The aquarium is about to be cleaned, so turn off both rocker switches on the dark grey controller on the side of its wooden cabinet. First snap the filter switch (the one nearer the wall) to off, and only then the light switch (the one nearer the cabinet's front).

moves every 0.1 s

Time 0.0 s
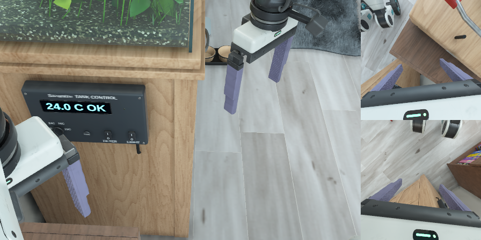C548 R537639395500600500426500432128e611581410 L454617304500600500426500432128e494552240

hold
R500501500
R500505500e500505500 L500499500e501503501
R500510500e500510500 Le502506502
R500513500e500513500 Le502509502
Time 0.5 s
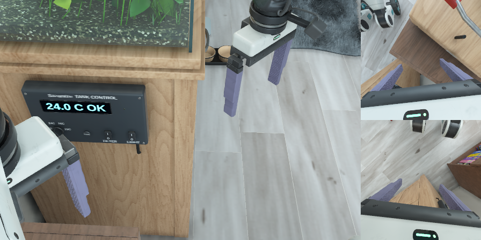C548 R537642395500600500426500432128e610583410 L454617304500600500426500432128e494554241

R500515500e500515500 Le502510503
R500517500e500517500 Le503511503
R500517500e500518500 Le503512503
R500515500e500516500 L500500500e502511504
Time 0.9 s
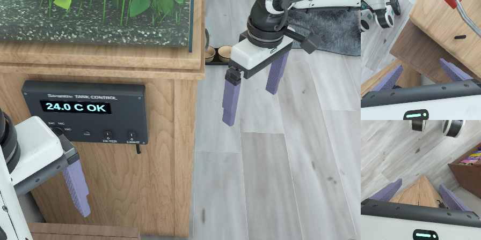C548 R537649395500600500426500432128e610590410 L454617304500600500426500432128e495559242

R500512500e500513500 Le502508503
R500508500e500509500 Le501505502
R500504500 L500501500
R500502500 L500501500
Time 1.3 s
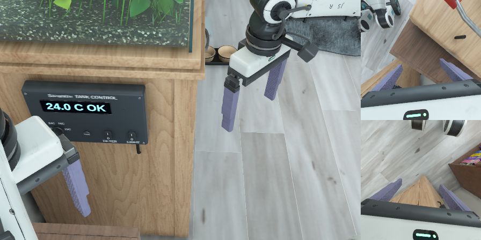C548 R537653395500600500426500432128e610594410 L454617304500600500426500432128e496561243

hold
hold
hold
R496498497500503503460
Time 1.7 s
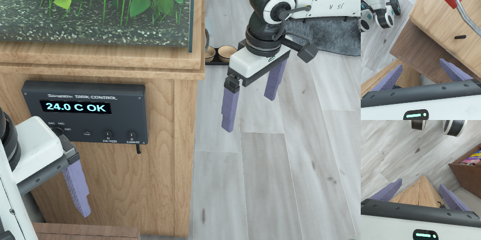C548 R537653395500600500426500433128e610595410 L454617304500600500426500432128e496561243

R492495493500505507460
R487493490499508511460
R484492488499510513460
R482493487499511514460
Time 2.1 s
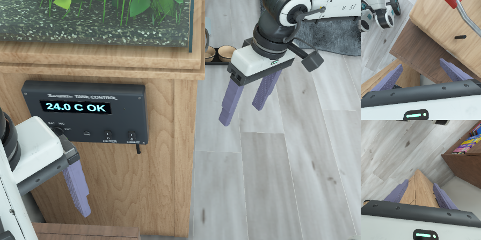C548 R531650390482598501419486443076e614595411 L454617304500600500426500432128e496561243

R480494487499511514460
R479495489499510514460
R479496490499510514460
R479496491499511515475
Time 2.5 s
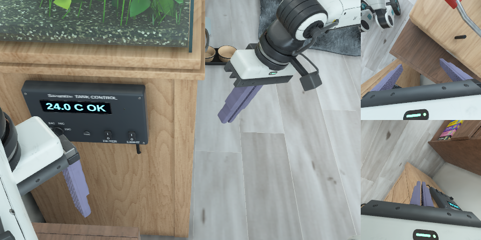C548 R522648385462592504416467457000e615596413 L454617304500600500426500432128e496561243

R478497491499511515500
R478498491499510514500
R478498492499510514500
R478498493499511514500
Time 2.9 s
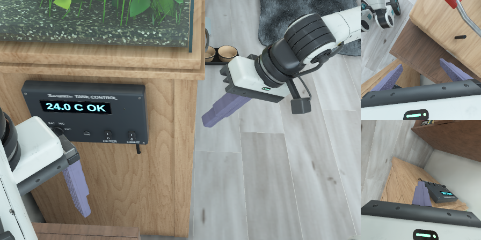C548 R512646382444582511419448472000e615599412 L454617304500600500426500432128e496561243

R478499493499511515500
R478499494499510515500
R479498494499510514500
R479499494499511514500
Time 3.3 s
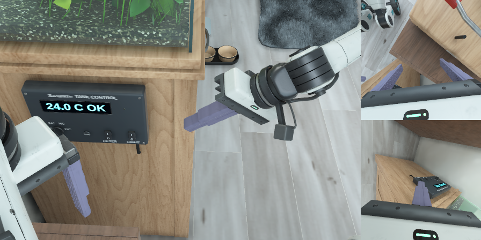C548 R502646379430569520429431485000e611604411 L454617304500600500426500432128e496561243

R479500494499511515500
R479500495499511515500
R480500496499510514500
R483499497500509512500
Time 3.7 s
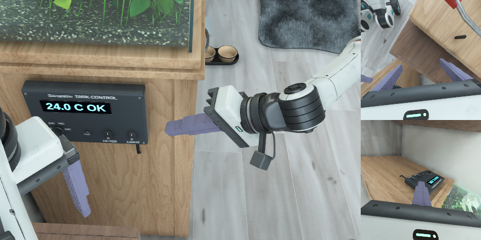C548 R493646377421553531444417497000e604612406 L454617304500600500426500432128e496561243

R486499497500507510500
R489500497500505508500
R493501499500504505500
R496500500500502503500
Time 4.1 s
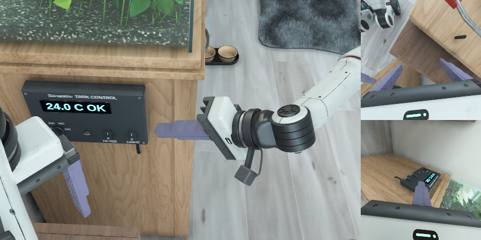C548 R489646376418545537452412501000e600617402 L454617304500600500426500432128e496561243

R498500500500501501500
hold
hold
hold
R493507502
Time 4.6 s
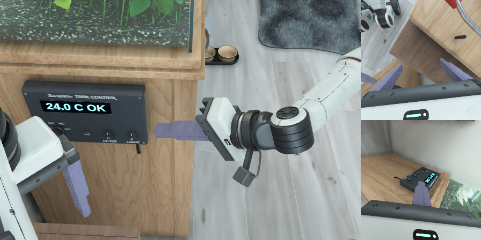C548 R489646376419544537453412502000e599617401 L454617304500600500426500432128e496561243

R485515504
R477522505499499501500e490503491
R472527506e486496489
R470529508e483497485
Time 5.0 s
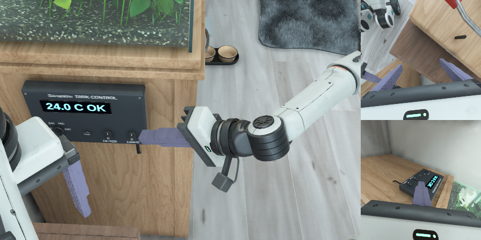C548 R479655378418544537453412502000e595618397 L454617304500600500426500432128e496562243

R470529509e484500483
R471529510499499500500e483502481
R472528511e485505480
R475526512e488509480
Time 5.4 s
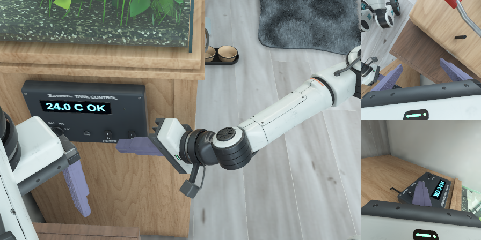C548 R466668383418544536453412502000e588619388 L454617304500600500426500432128e496562243

R479522513499499500500
R484517513
R489512512
R493507510
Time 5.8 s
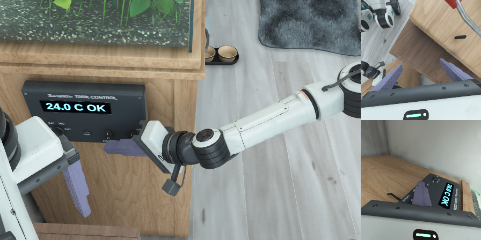C548 R458675388418544535453412502000e584623381 L454617304500600500426500432128e496562243

R497504510
R499501508
R500500506
R500499506
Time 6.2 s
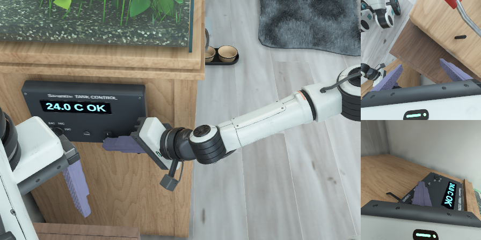C548 R457677391417545535453412503000e584624381 L454617304500600500426500432128e496562243

R500499507
hold
R500499506
hold
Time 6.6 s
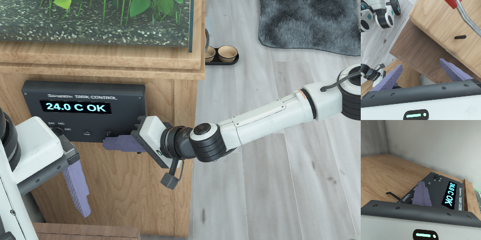C548 R457677392417545534453412503000e584623381 L454617304500600500426500432128e496562243

hold
R500499500
R501499495
R507498490
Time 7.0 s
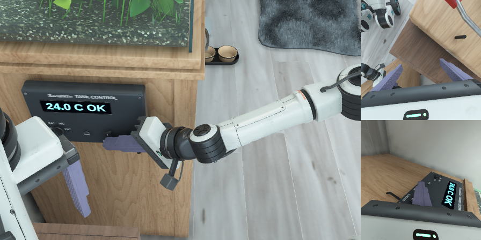C548 R458676391418544535453412503000e584623381 L454617304500600500426500432128e496562243

R512498487e505491511
R519498492e506481517
R524500495e508476519
R523503502e506477515
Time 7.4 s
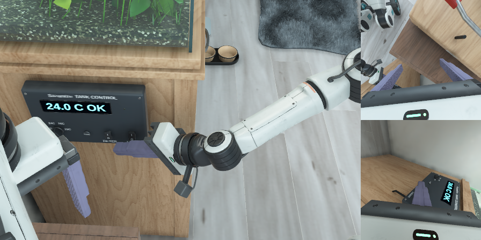C548 R466676387417544535454411502000e586617388 L454617304500600500426500432128e496562243

R518503506e504477510
R511502508e501483505
R505501508e503491504
R502501506e500496501
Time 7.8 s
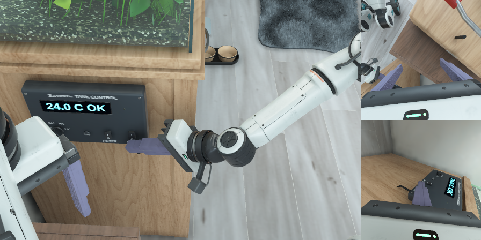C548 R471676390417544535454411502000e588610391 L454617304500600500426500432128e496562243

R501501506
R500500506
R500499505500500500500
hold
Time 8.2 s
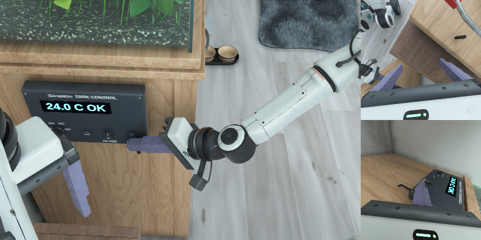C548 R471677391417545534453412502000e588609391 L454617304500600500426500432128e496562243

R500500506
hold
hold
R501498498
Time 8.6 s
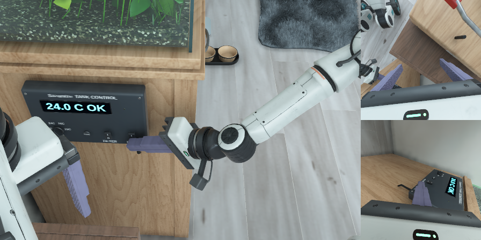C548 R471677391417545534453412502000e588609392 L454617304500600500426500432128e496562243

R504495489501501500540
R511489477500500500540
R519484472500500500540e502484504
R526479473500501500540e505478507 Le500501500
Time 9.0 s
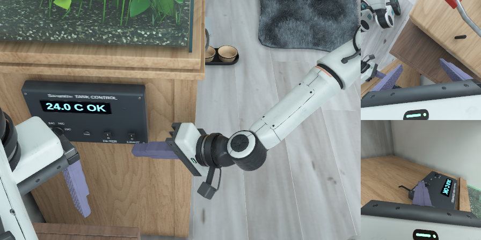C548 R476672383417544534454411502000e589605393 L454617304500600500426500432128e496562243

R531475476500500500540e508477509
R534472480500500500540e512474511
R535472484500500500540
R532476488500500500540
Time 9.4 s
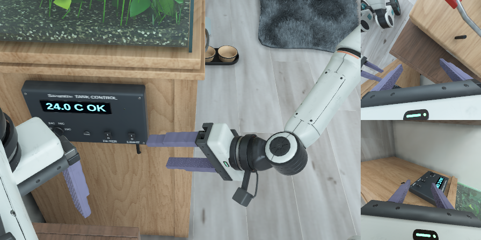C548 R491661374417544534454411502081e594595397 L454618304500600500426500432128e496562243

R527478491500501500540
R519485494500501500527
R511491497
R505496499
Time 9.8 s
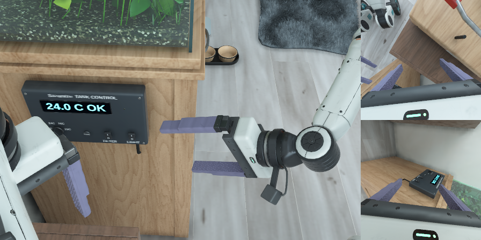C548 R500654371417544535454411502128e598589400 L454617304500600500426500432128e496562243

hold
hold
hold
hold
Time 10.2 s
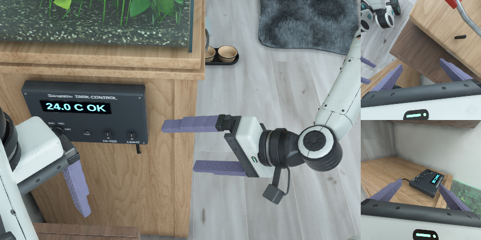C548 R500653371417544535454411502128e598589400 L454617304500600500426500432128e496562243

hold
hold
hold
hold
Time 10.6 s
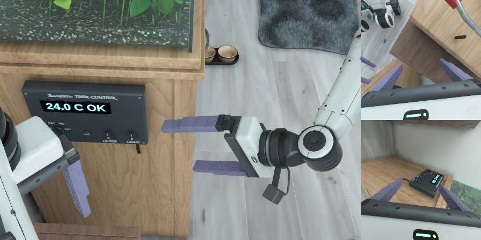C548 R500653371417544535454411502128e598589400 L454617304500600500426500432128e496562243

hold
hold
hold
hold
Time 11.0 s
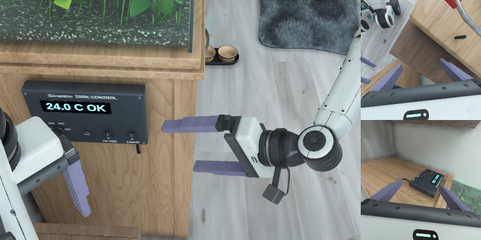C548 R500653371417544535454411502128e598589400 L454617304500600500426500432128e496562243

hold
hold
hold
hold
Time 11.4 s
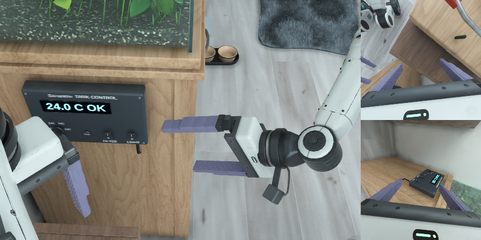C548 R500653371417544535454411502128e598589400 L454617304500600500426500432128e496562243

done
